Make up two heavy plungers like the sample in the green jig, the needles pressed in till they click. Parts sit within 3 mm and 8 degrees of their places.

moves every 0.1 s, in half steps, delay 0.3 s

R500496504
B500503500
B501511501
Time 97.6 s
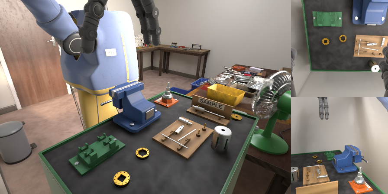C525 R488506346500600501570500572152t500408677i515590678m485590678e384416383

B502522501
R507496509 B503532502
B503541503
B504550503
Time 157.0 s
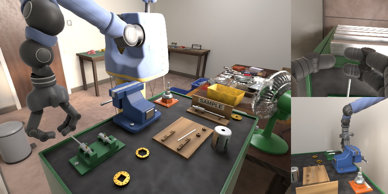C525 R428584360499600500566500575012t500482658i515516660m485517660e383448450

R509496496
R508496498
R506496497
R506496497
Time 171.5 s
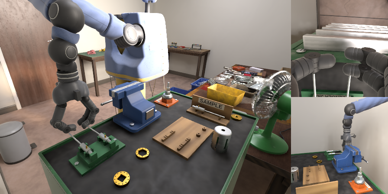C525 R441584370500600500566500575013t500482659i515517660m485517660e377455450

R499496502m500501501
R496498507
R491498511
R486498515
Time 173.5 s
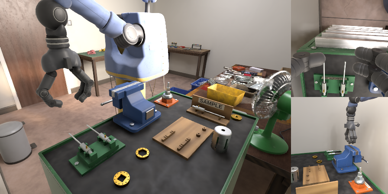C525 R436558375500600500567500575053t500462665i515537667m485538667e376441463

R489466514
R495484509
Rt500499500
hold
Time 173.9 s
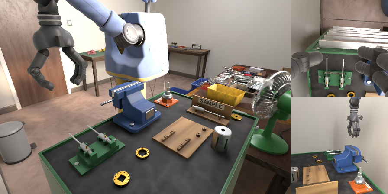C525 R432545379500600500567500575059t500459667i515540669m485540669e376434473

hold
hold
hold
hold
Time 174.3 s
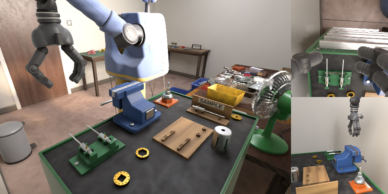C525 R431544380500600500567500575059t500458667i515540669m485540669e376433474

R499496502
hold
hold
hold
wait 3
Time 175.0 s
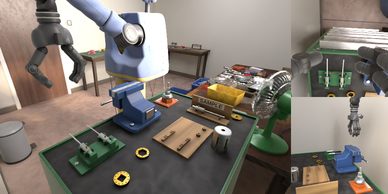C525 R431544379500600500567500575060t500458667i515540669m485540669e376433474

hold
hold
hold
hold
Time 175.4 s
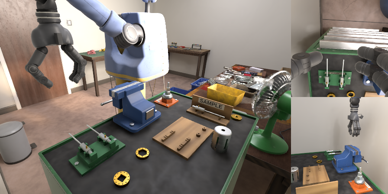C525 R431544379500600500567500575060t500458667i515540669m485540669e376433474

hold
hold
hold
hold
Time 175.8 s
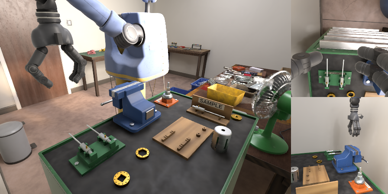C525 R431544379500600500567500575060t500458667i515540669m485540669e376433474

done
